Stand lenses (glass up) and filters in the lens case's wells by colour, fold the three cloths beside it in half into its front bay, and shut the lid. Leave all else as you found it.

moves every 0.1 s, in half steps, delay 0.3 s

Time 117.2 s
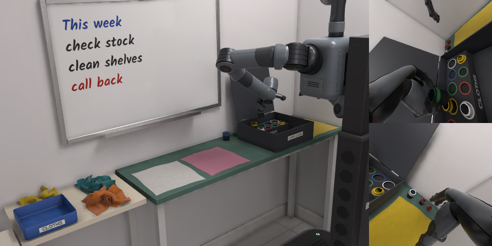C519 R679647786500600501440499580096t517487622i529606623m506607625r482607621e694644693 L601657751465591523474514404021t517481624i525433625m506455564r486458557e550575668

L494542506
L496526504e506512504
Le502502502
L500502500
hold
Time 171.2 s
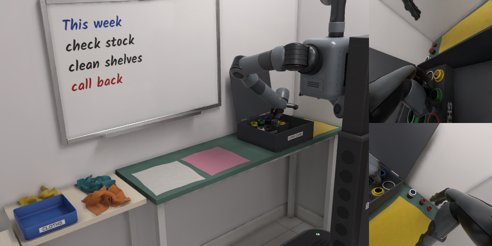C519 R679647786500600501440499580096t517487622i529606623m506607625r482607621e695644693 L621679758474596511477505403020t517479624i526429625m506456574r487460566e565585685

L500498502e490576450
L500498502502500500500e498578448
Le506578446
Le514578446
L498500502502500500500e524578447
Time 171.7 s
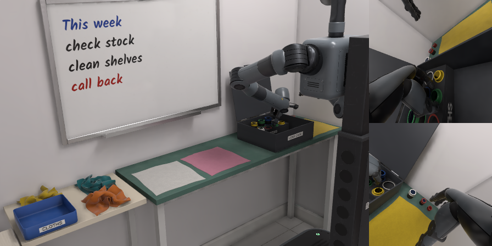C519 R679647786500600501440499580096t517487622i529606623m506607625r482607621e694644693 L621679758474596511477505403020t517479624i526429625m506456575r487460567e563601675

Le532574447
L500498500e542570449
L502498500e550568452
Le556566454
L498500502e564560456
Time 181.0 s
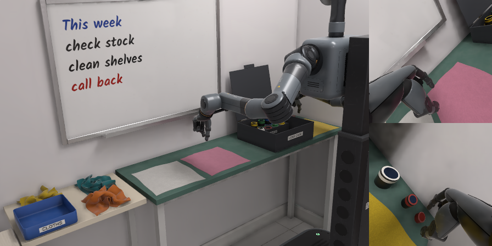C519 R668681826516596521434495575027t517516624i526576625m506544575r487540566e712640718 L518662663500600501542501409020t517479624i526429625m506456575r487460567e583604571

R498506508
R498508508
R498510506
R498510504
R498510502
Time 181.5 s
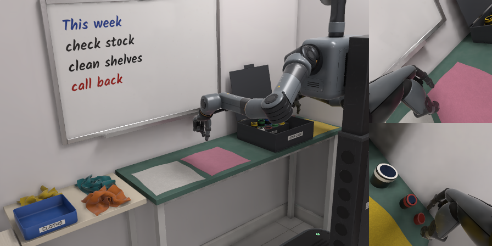C519 R668683828516596521434495575027t517516624i526576625m506544575r487540566e711640720 L518662663500600501542501409020t517479624i526429625m506456575r487460567e583604571

R498510502
R498512504
R500512504
R500510502
R500512500
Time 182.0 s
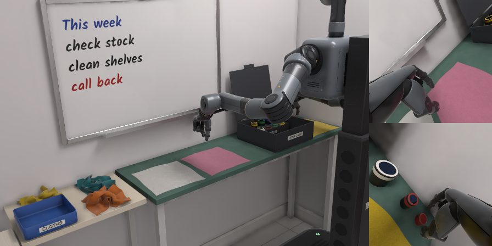C519 R667686829516596521434495575027t517516624i526576625m506544575r487540566e710640720 L518662663500600501542501409020t517479624i526429625m506456575r487460567e583604571

R500512498
R500512498
R500512500
R500512500
R500508500
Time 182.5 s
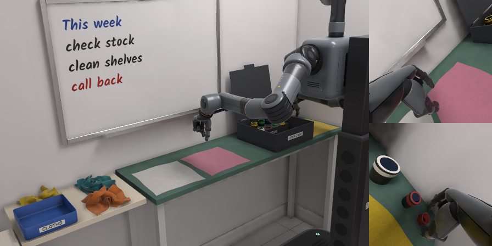C519 R667689829516596521434495575027t517516624i526576625m506544575r487540566e710640720 L518662663500600501542501409020t517479624i526429625m506456575r487460567e583604571

hold
hold
R500500500t500502500i500497500
Rt500505500i500494500
Rt500505500
Rt500505500i500494500
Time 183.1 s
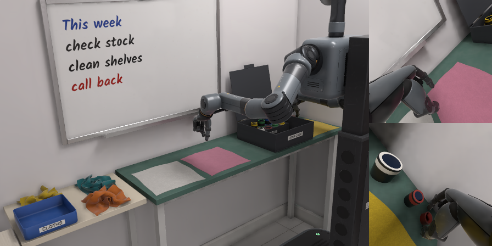C519 R667690829516596521434495575027t517516624i526575625m506544575r487540566e710640720 L518662663500600501542501409020t517479624i526429625m506456575r487460567e583604571

Rt500505500i500494500
Rt499505500i499494500
Rt499505500i499494500
Rt500502499i500496499
Rt501507498i499493497m500500498r500500499
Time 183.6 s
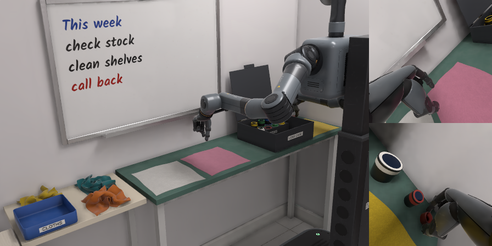C519 R667691829516596521434495575015t517523624i525566625m506544575r487540566e710640720 L518662663500600501542501409020t517479624i526429625m506456575r487460567e583604571

Rt502511497i499489496m500500497r500500497
Rt502513497i499489496
Ri499489497m500500497r500500497
Rm500500497r500500497
Ri499488497m500500497
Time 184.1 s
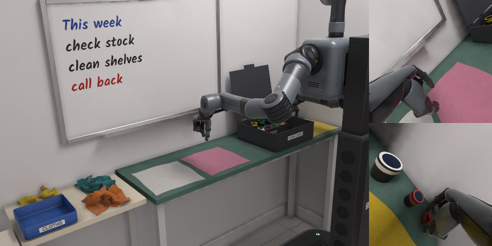C519 R667691829516596521434495575013t516524623i525564625m506544573r487540564e710640720 L518662663500600501542501409020t517479624i526429625m506456575r487460567e583604571

Rm500500497r500500497
R500498500
R502488498t503512498i499488496m500500497r500501497
R502476496
R502460494m500500497r500501498
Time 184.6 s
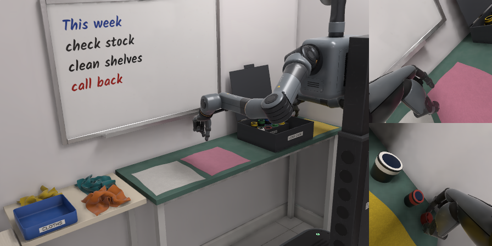C519 R667690829516596521434495575013t516525623i525564625m506544568r487540560e710640720 L518662663500600501542501409020t517479624i526429625m506456575r487460567e583604571

R502446492
R503432486
R503424478500498500500m500501498r500501499
R499426464500494500500
R492434448498490500500
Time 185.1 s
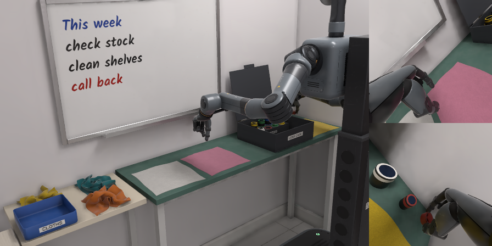C519 R668676827516596522434494575013t516524624i525564625m506544565r487541557e712640719 L518662663500600501542501409020t517479624i526429625m506456575r487460567e583604571

R486448433498488500500
R481462425498484500500
R479472421500482500500
R477476419500482500500
R471480419498482500500e508506456
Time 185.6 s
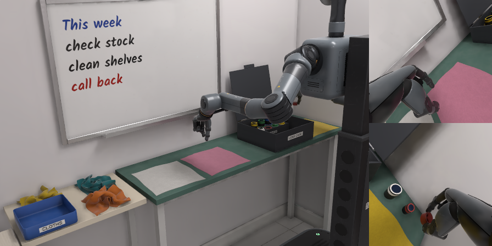C519 R664662810513596523426494567014t516524624i525564625m506545563r486542557e718641712 L518662663500600501542501409020t517479624i526429625m506456575r487460567e583604571

R465482421498482498500
R459486422498482500500
R451492426498482500500
R444496432498482500500
R440498438500482500500
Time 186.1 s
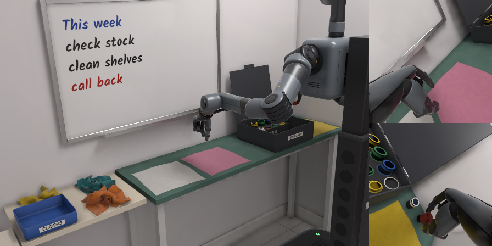C519 R655657789510596525416495554014t516524624i525564625m506545563r486542557e721643700 L518662663500600501542501409020t517479624i526429625m506456575r487460567e583604571

R436500440500482500500t504513497e500500498
R434502442500482500500e509496514
R434502442498482502500e501498514
R436502442498482502500
R436502442500482500500
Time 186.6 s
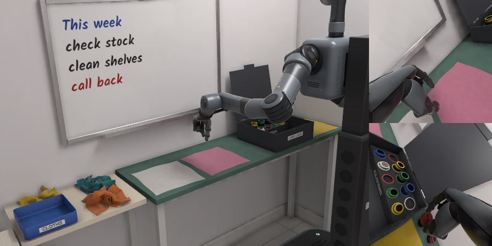C519 R640657774506596527409495540014t517524624i525564625m506545563r486542557e721643698 L518662663500600501542501409020t517479624i526429625m506456575r487460567e583604571

R434502442500482500500
R434504442498482500500
R436508442500482502500e487500524
R442524448500484502500e497498524
R451542458500486500500e494500510
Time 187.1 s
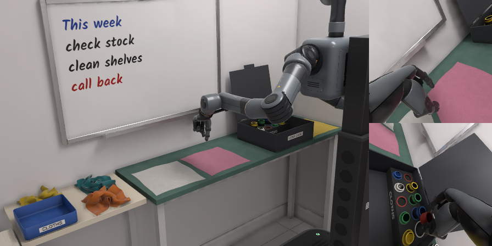C519 R622658758502596527403495525014t517524624i525564625m506545563r486542557e716643700 L518662663500600501542501409020t517479624i526429625m506456575r487460567e583604571

R469552475e496500496
R486556491
R496548500
R500534502
R502518502
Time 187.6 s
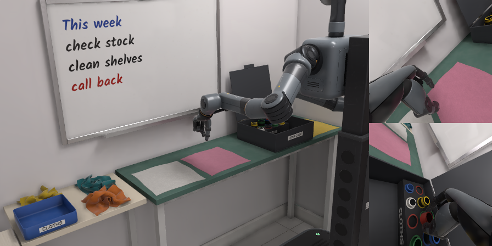C519 R611669749500596527401496515014t517524624i525564625m506545563r486542557e715643702 L518662663500600501542501409020t517479624i526429625m506456575r487460567e583604571

hold
R500500500
hold
R500500500
R500504500
R500508500
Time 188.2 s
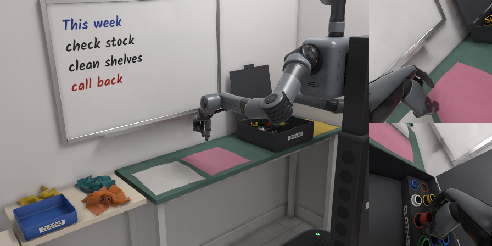C519 R611673749499596527401495515014t517524624i525564625m506545563r486542557e716643701 L518662663500600501542501409020t517479624i526429625m506456575r487460567e583604571

R500510500
R500510500
R500510500
R500508500
R500506500
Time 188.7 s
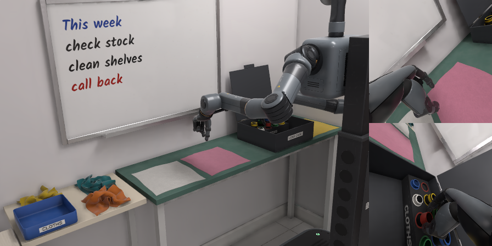C519 R611675749499596527401495515014t517524624i525564625m506545563r486542557e716643701 L518662663500600501542501409020t517479624i526429625m506456575r487460567e583604571

R500506500t502512497
hold
R500504500
R500504500
R500504500
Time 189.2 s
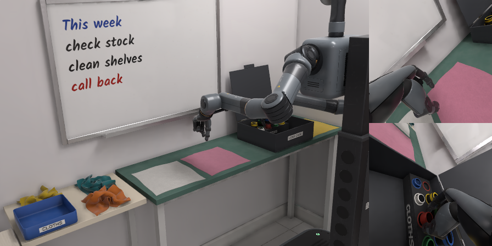C519 R611677749499596527401495515014t517524623i525564625m506545563r486542557e716643701 L518662663500600501542501409020t517479624i526429625m506456575r487460567e583604571

R500502500
R500504500
hold
R500504500
hold
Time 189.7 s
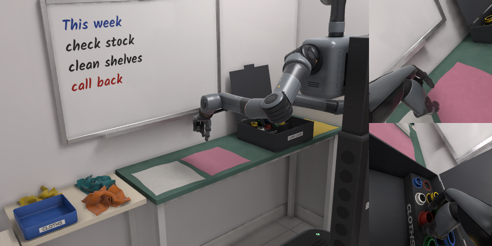C519 R611678749499596527401495515014t517524623i525564625m506545563r486542557e716643701 L518662663500600501542501409020t517479624i526429625m506456575r487460567e583604571

R500504500
hold
hold
R500500500
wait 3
Rt501508499i499493498
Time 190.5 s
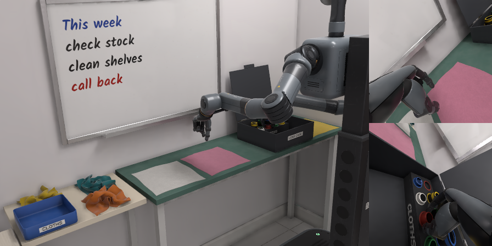C519 R611679749499596527401495515014t517524623i525564625m506545563r486542557e716643700 L518662663500600501542501409020t517479624i526429625m506456575r487460567e583604571

Rt500502500i500498500
Rt500499500i500501500
Rt500499500i500502500
Rt500498500i500502500
Ri500503500
Rt501497500
Ri500503500
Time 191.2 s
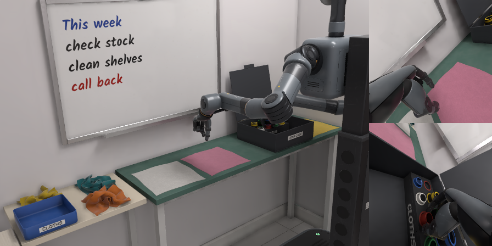C519 R611679749499596527401495515017t516522624i525566625m506545563r486542557e716643701 L518662663500600501542501409020t517479624i526429625m506456575r487460567e583604571

Ri500503500
Ri500501500
hold
Ri500499500
hold
Rt500499499
hold
R500498500
R502488500t500501500
R502474498t500502501i500502500m500499503r500499502
R502460498t500503501m500499507r500499505
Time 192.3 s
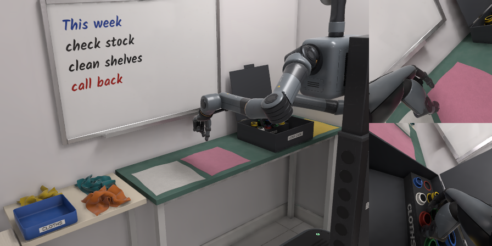C519 R611679749499596527401495515021t517519623i525569625m506545563r486542557e716643701 L518662663500600501542501409020t517479624i526429625m506456575r487460567e583604571

R504446500m500498507r500498508
R512434506m500500506
R521432517500504500500m500500505r500499505
R537446533502508502500m500501504
R552464546504510502500
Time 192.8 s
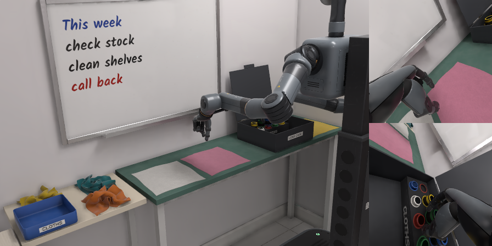C519 R612667749499596527401495515019t517522624i526570625m506543571r487540564e716643702 L518662663500600501542501409020t517479624i526429625m506456575r487460567e583604571

R560484554504512502500r500500501
R562496556504512502500
R562500558506512504500
R562500556506512502500
R562500556504512502500
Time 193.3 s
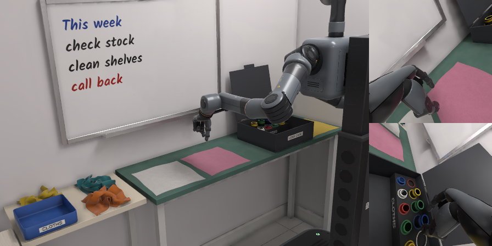C519 R624658760500596529403492523019t517522624i526571625m506544575r487540566e723641703 L518662663500600501542501409020t517479624i526429625m506456575r487460567e583604571

R562500558504512502500
R562502558504512502500e524492489
R558504558506512504500e520492491
R552508562506512504500e516494501
R542514566504512502500e508496512
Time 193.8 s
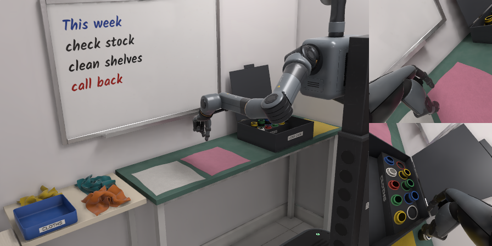C519 R640658775500594533406488533019t517522624i526571625m506544575r487540567e732639702 L518662663500600501542501409020t517479624i526429625m506456575r487460567e583604571

R518526569502510500500e489500524
R494538568502506500500
R474544563
R464546553
R465544539
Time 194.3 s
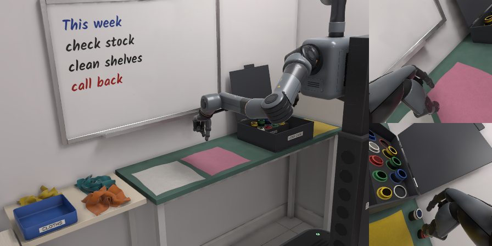C519 R650662793501593536410485542019t517522624i526571625m506544575r487540567e732638706 L518662663500600501542501409020t517479624i526429625m506456575r487460567e583604571

R473540525
R484534509
R492526500
R498514498
hold
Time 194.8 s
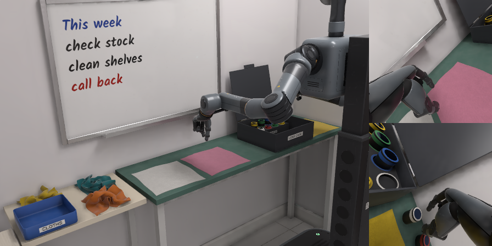C519 R643674805502593536411485542019t517522624i526571625m506544575r487540567e724639713 L518662663500600501542501409020t517479624i526429625m506456575r487460567e583604571

hold
Rt500499500i500501500
R498502500t500494500i501507500
R494504502t500490500i501510500
R490506502
R490506502
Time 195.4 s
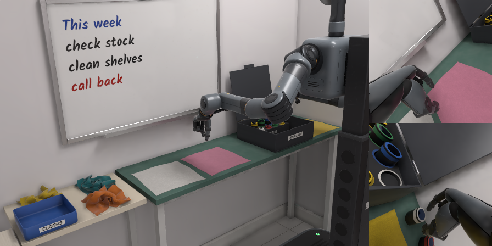C519 R642677804502593537411485542021t517521624i526572625m506544575r487540567e723639713 L518662663500600501542501409020t517479624i526429625m506456575r487460567e583604571

R492508502
R494508500502500502500
R494510500
R494510500
R496510500
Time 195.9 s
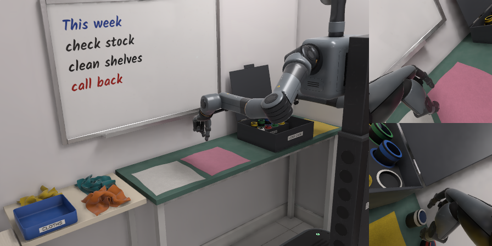C519 R640679805501593537411484542034t517512624i527580625m506544575r487540567e721640713 L518662663500600501542501409020t517479624i526429625m506456575r487460567e583604571

R498510500
R500512500
R500512500
R500512500
R500510500
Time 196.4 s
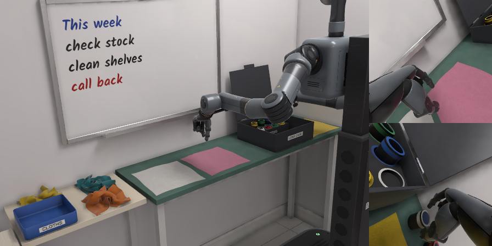C519 R639682805501593537411484542034t517512624i527580625m506544575r487540567e720640713 L518662663500600501542501409020t517479624i526429625m506456575r487460567e583604571

R500510500
R500508500
hold
hold
Rt500504500i500498500
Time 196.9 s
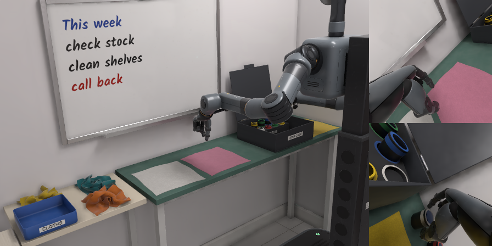C519 R639684805501593537411484542034t517512624i527580625m506544575r487540567e720640712 L518662663500600501542501409020t517479624i526429625m506456575r487460567e583604571

Rt500507500i500495500
Rt500506500
Rt500504500i500495500
Rt500504500i500495500
Ri500495500
Rt500499500i500499500
Rt500505499i499495499m500500499r500500499
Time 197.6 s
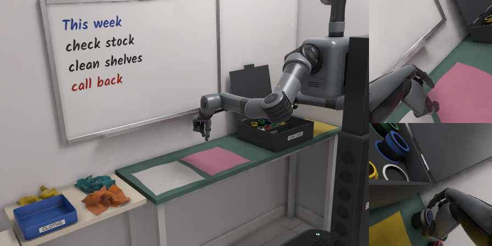C519 R639684805501593537411484542024t517519624i526574625m506544575r487540567e720640712 L518662663500600501542501409020t517479624i526429625m506456575r487460567e583604571

Rt501511498i499489498m500500497r500500497
Rt501516497i499485497
Rm500500497r500500497
Rt502517497i499484496m500500497r500500497
Rm500500497r500500497
Rm500500497r500500497
Rm500500497r500500497
R500498500
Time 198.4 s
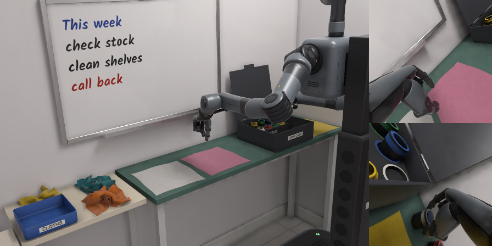C519 R639684805501593537411484542021t516520624i526572625m506544570r487540562e720640712 L518662663500600501542501409020t517479624i526429625m506456575r487460567e583604571

R502488500m500500497r500501498
R504476498
R506460498
R508446498t504516497m500501498r500501499
R510432496
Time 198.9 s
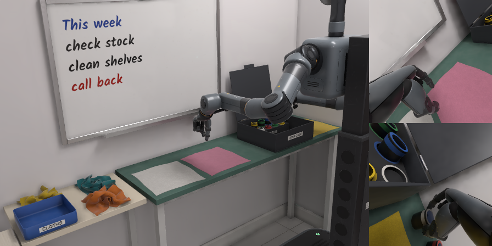C519 R639682805501593537411484542021t516520624i526572625m506544565r487541558e720640712 L518662663500600501542501409020t517479624i526429625m506456575r487460567e583604571

R510422494
R514416493500498500500r500501499
R517418485498494500500e522492511
R523434469498486500500
R528452451500478500500
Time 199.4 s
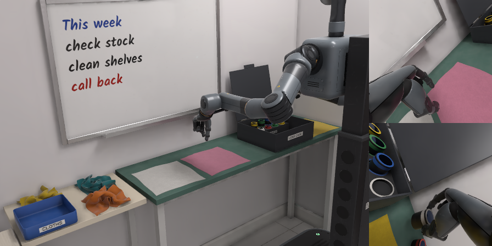C519 R642662803500593538410484541022t517520624i526572625m506545564r487542557e725638715 L518662663500600501542501409020t517479624i526429625m506456575r487460567e583604571

R520474437500474500500
R507490430500474500500
R481498429498480500500
R454502434498486500500
R438504440
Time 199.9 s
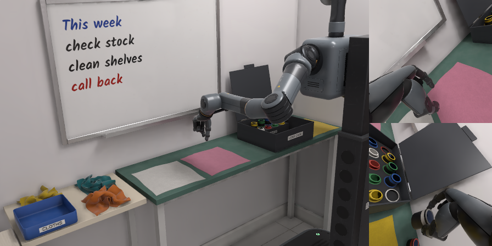C519 R646653788493593537404484522022t517520624i526572625m506545564r486543557e737635711 L518662663500600501542501409020t517479624i526429625m506456575r487460567e583604571

R434506446
R436518456e453522484
R441534466
R462546487
R484550505
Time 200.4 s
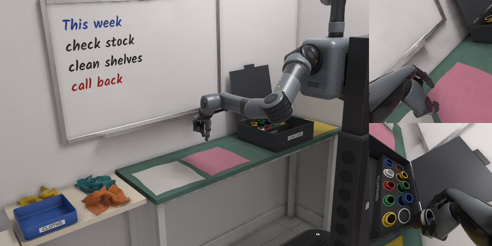C519 R631655774492593536403484518022t517520624i526572625m506545564r486543557e730638708 L518662663500600501542501409020t517479624i526429625m506456575r487460567e583604571

R497542514
R502530510
R502516506
hold
hold
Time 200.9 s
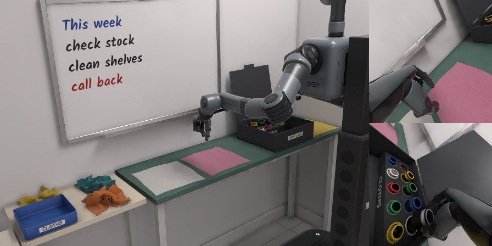C519 R626666774491593536403484518022t517520624i526572625m506545564r486543557e726640706 L518662663500600501542501409020t517479624i526429625m506456575r487460567e583604571

hold
hold
R500502502
R500506504
R500508506
R500508506
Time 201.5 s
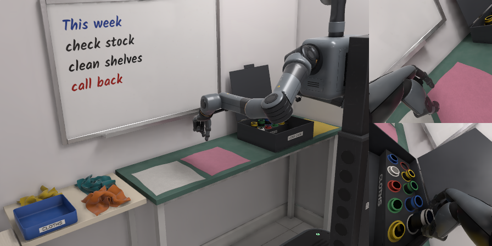C519 R626667775491593536403484518022t517520624i526572625m506545564r486543557e726640706 L518662663500600501542501409020t517479624i526429625m506456575r487460567e583604571

R502506504
R502506504
R500506502
R500504502
R500504500
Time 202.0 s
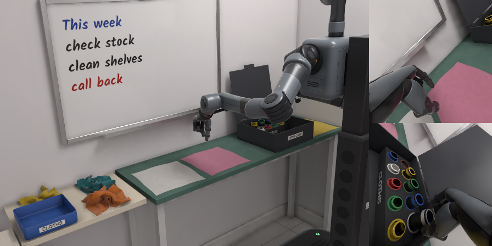C519 R626670776491593536403484518022t517520624i526572625m506545564r486543557e726640707 L518662663500600501542501409020t517479624i526429625m506456575r487460567e583604571

R500504500
hold
R500502500
R500504500
hold
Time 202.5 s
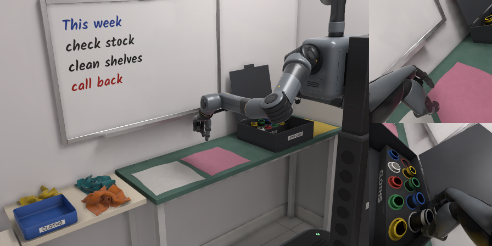C519 R626671777491593536403484518022t517520624i526572625m506545564r486543557e726640707 L518662663500600501542501409020t517479624i526429625m506456575r487460567e583604571

R500502498
R500504498
R500506500
hold
R500502500
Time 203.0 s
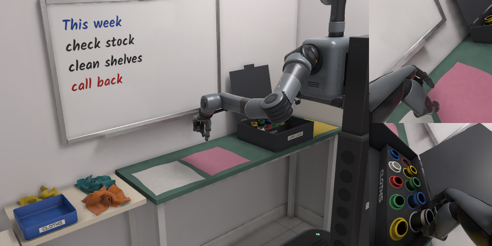C519 R626672776491593536403484518022t517520624i526572625m506545564r486543557e726640707 L518662663500600501542501409020t517479624i526429625m506456575r487460567e583604571

R500502500
hold
hold
hold
R502500500t501509498i499491498
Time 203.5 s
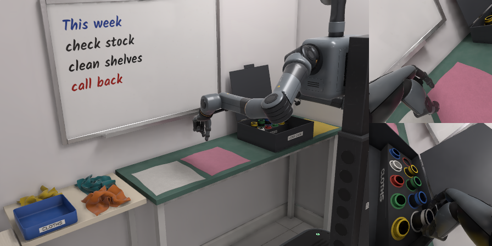C519 R626673777491593536403484518022t517520624i526572625m506545564r486543557e726640706 L518662663500600501542501409020t517479624i526429625m506456575r487460567e583604571

Rt500501500i500499500
R500500500t500499500i500501500
Rt500499500i500502500
Rt500498500i500502500
Rt500498500i500502500
hold
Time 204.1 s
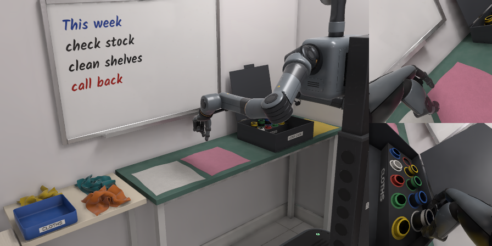C519 R626673777491593536403484518025t517518624i526574625m506545564r486543557e726640706 L518662663500600501542501409020t517479624i526429625m506456575r487460567e583604571

Rm500499502r500499502
Rm500500506r500499505
Rm500500506r500498506
Rm500500506r500498506
Rm500500505r500499505
Rm500499505r500500504
R500494498
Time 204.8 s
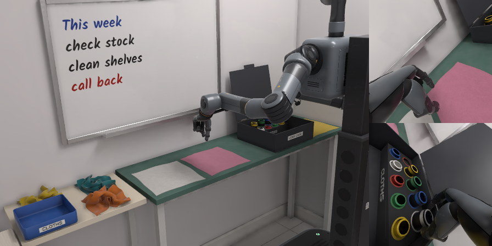C519 R626673777491593536403484518027t516516624i526576625m506545570r487540563e726640706 L518662663500600501542501409020t517479624i526429625m506456575r487460567e583604571

R500484498
R502468498
R502452496
R510448500498506502500
R524452511492516504500
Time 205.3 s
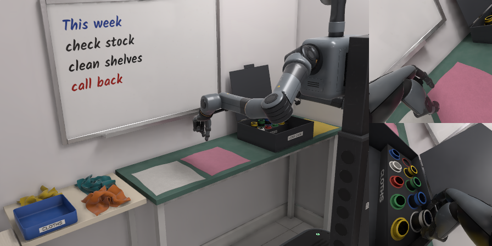C519 R626669776491593536403484518027t516516624i526576625m506544575r487540566e726640707 L518662663500600501542501409020t517479624i526429625m506456575r487460567e583604571

R535462519488522506500
R539476523488524506500
R541488526486526505500
R541496528486526505500e491506482
R539500527486526505500
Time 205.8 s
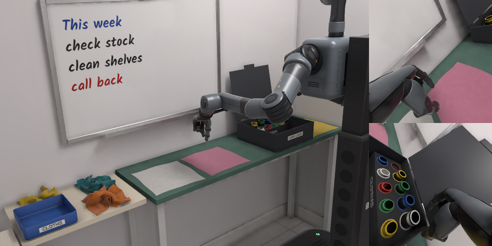C519 R632659778492595531406482531027t516516624i526576625m506544575r487540566e727640706 L518662663500600501542501409020t517479624i526429625m506456575r487460567e583604571

R539500525488526506500
R539498527488526506500
R541500528488526506500
R539500527486526505500
R539500525486526505500
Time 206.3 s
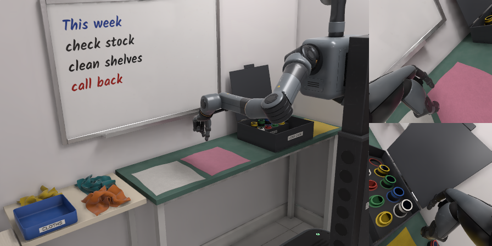C519 R644658786493598520419483557027t516516624i526576625m506544575r487540566e725641702 L518662663500600501542501409020t517479624i526429625m506456575r487460567e583604571

R537502527488526508500
R535504527490526508500
R529506527490526508500
R523508529490528510500
R519510529492528510500
